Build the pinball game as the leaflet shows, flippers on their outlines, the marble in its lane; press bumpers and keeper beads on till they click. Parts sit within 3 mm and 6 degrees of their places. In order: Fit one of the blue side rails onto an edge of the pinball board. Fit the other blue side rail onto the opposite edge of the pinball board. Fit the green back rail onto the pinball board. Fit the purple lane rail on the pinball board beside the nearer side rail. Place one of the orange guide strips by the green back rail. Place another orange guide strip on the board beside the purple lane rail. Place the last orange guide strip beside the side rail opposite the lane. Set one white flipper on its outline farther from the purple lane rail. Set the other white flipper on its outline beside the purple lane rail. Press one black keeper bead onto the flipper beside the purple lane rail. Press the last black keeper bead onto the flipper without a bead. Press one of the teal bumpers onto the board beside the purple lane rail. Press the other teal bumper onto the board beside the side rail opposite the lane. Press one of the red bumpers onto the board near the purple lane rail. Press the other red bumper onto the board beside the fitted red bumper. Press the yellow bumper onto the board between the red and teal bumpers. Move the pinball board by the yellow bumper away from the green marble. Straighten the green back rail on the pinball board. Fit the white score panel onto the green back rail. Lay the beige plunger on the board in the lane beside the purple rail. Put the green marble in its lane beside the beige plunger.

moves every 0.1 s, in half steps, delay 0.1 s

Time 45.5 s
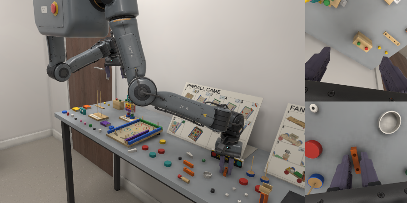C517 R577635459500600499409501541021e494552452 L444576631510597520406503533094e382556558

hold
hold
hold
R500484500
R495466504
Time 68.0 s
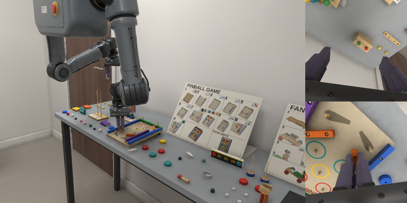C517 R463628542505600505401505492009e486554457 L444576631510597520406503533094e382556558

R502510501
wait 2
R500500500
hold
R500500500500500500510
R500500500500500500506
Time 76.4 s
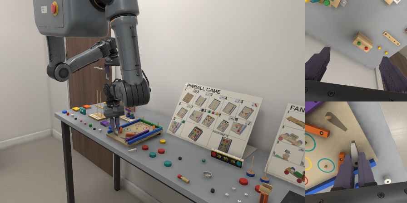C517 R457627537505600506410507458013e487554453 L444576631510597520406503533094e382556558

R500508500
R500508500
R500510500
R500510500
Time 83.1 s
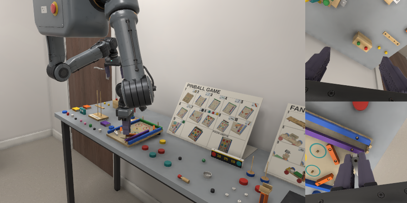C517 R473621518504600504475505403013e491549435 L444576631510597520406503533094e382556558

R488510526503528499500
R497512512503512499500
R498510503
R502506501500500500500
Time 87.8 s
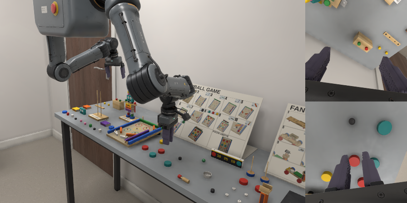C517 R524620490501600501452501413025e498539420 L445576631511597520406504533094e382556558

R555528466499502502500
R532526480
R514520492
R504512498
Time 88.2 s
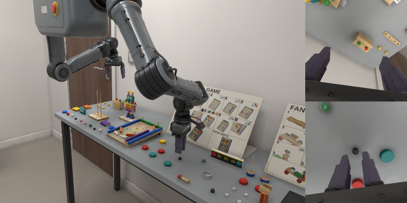C517 R534626483500600500450500413025e504535418 L445576631511597520406503533094e382556558

hold
hold
R499510502
R499522502
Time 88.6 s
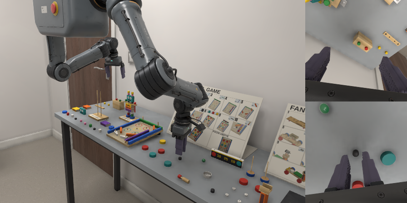C517 R535627483500600500450500413025e504535418 L444576631510597520406503533094e382556558

R499528502
R500528500
R501522498
R500514500
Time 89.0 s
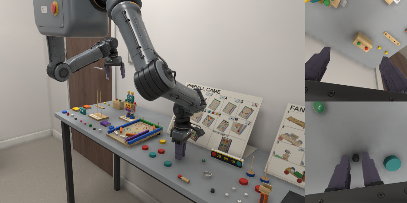C517 R535633483500600500450500413025e503536420 L444576631510597520406503533094e382556558

hold
hold
R500500500500500500475
hold
hold
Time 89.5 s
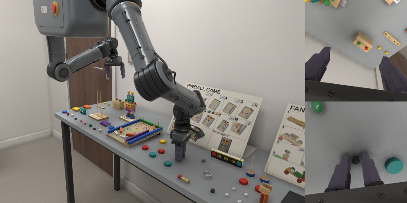C517 R535635483500600500450500413025e503536420 L444576631510597520406503533094e382556558

hold
hold
hold
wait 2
R500484500
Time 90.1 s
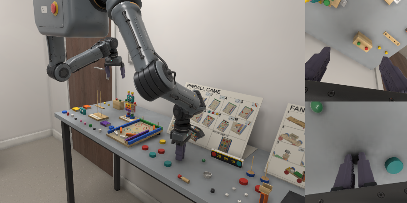C517 R535635483500600500450500413013e503536420 L444576631510597520406503533094e382556558

R495466504
R469454519501502498500
R436452538e474514500
R410464552501500498500e463526514
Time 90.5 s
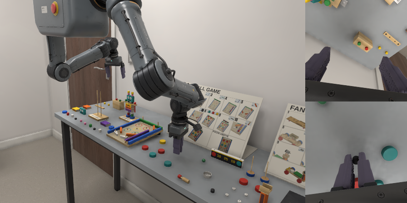C517 R530627486501600501450501414013e502536418 L445576631511597520406504533094e382556558

R399478562e459530524
R396484567501500498500e457534530
R396488567504500498500e452532531
R395494566
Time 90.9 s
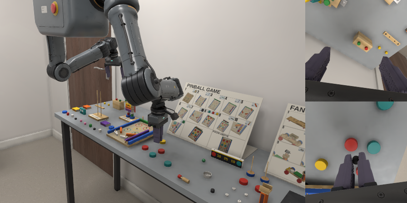C517 R508621500502600502450503413013e493542423 L444576631510597520406503533094e382556558

R393498565503500499500
R398500564502500497500
R403500560502500497500
R416504551503500499500
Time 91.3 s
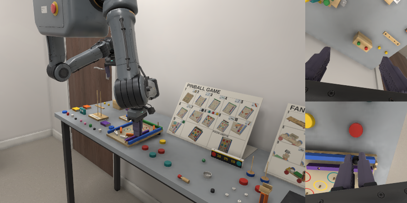C517 R484621514504600503450505414013e486548430 L444576631510597520406503533094e382556558

R435508539503500499500
R461512525
R483512513
R493508503
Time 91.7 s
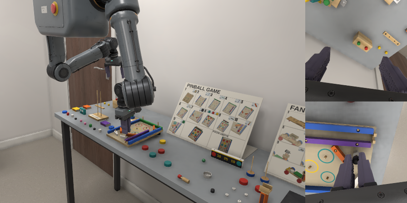C517 R472623522505600505450507414013e491550438 L444576631510597520406503533094e382556558

R497506501
hold
hold
hold
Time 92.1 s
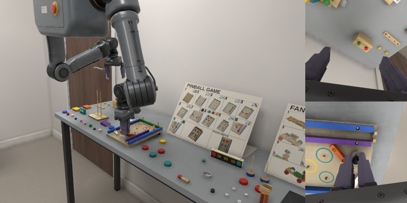C517 R472624522505600505450507414013e492550439 L444576631510597520406503533094e382556558

hold
R500502500
R500504500
R500508500
R500510500502498501500
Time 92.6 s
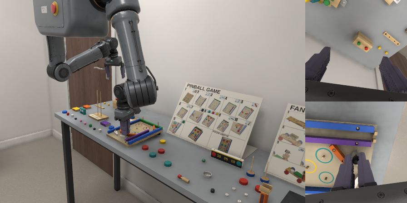C517 R472625522505600505450507414013e493550439 L444576631510597520406503533094e382556558

R502512501
R502512501500500500500
R500512500
R500510500
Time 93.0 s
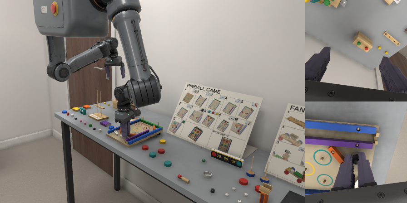C517 R472627523505600505450507413013e496549440 L444576631510597520406503533094e382556558

R500512500
hold
hold
R500504500
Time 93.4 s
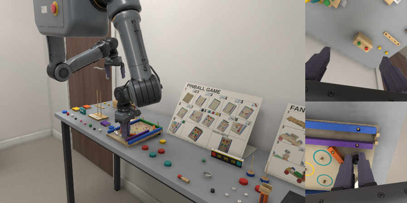C517 R472627523505600505450507413013e496549441 L445576631511597520406503533094e382556558

R500502500
R500500500
hold
hold
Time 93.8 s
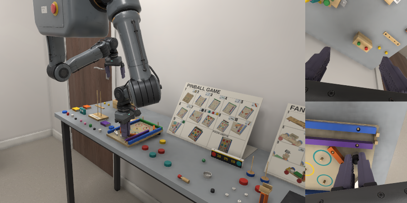C517 R472627523505600505450507413013e496549440 L444576631510597520406503533094e382556558

R500500500500500500510
R500500500500500500506
hold
hold
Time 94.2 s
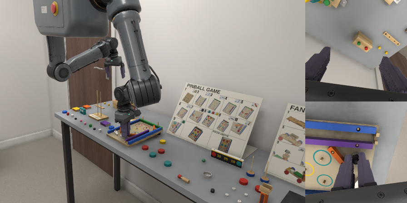C517 R472627523505600505450507414013e496549441 L444576631510597520406503533094e382556558

hold
hold
R500494500
R498480499
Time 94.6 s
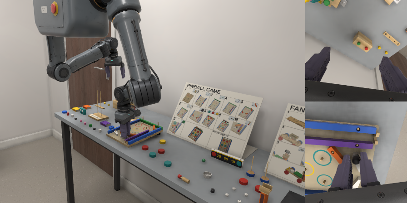C517 R472627523505600505450507413019e496549441 L444576631510597520406503533094e382556558

R506468487500502500506
R533468459500506500500
R559474433499510502500
R576482418499512502500
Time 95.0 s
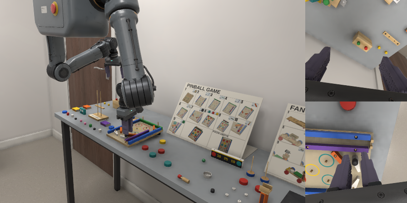C517 R477621517505600505448507415025e491548434 L444575631510597520406503533094e382556558

R579490413499514502500
R583494410499514502500
R583496410499514502500
R582498412499516502500
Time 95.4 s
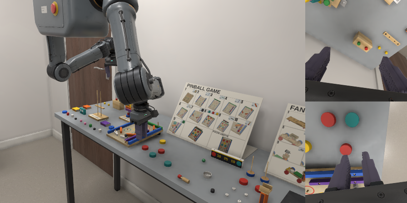C517 R494618497503600504439505421025e488540417 L444576631511597520406503533094e382556558

R582500412497516501500
R582500412497514501500
R582502412499514502500
R582504412499514502500
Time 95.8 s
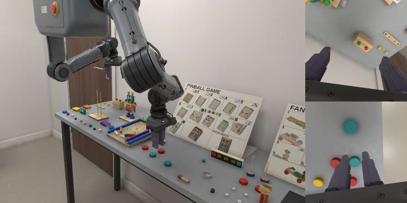C517 R513618477503600503430504429025e496527405 L444576631511597520406503533094e382556558

R582504412499514502500e519446467
R580504414499514502500e512456474
R580506414499514502500
R582508412497514501500
